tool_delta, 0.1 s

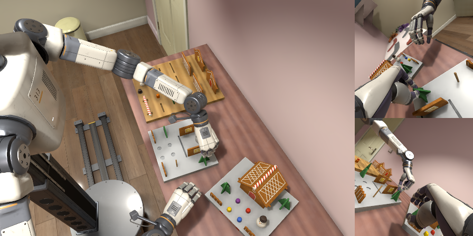R -33 959 361, 38 74 56, 43 -67 61, 30, tips 15 24 124, 21 69 126, 4 69 125, -12 70 122, -27 72 109. L 36 985 529, 2 100 -5, -33 6 94, 0, tips 15 -38 124, 16 -54 126, 6 -44 67, -10 -41 59, -22 -41 54. Base. Camera 1070, -6 81 59, 100 7 0

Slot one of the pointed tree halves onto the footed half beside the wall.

R500500500500500500501t500499500i500499500r500501500l500500500 L500500500500500500500t500502500i500498500m500500500r500500500l500500500 B500500500
